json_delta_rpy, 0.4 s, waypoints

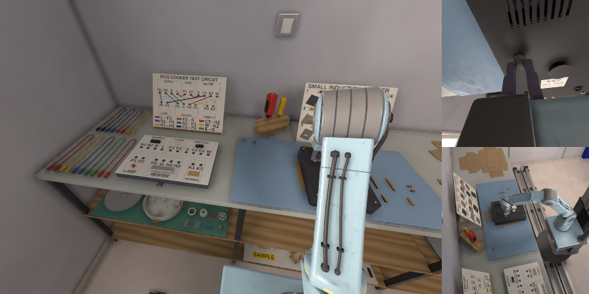R 575 -107 92, 0 0 -100, 0 -100 0, 14. Base. Camera 23 198 598, 74 12 -67, 16 -99 0

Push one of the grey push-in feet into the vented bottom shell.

{"arm": {"position": {"x": 0.7, "y": 0.2, "z": -6.7}, "grip": 0.00}, "base": {"forward": 0.0, "left": -0.2, "turn_left": 0.0}}
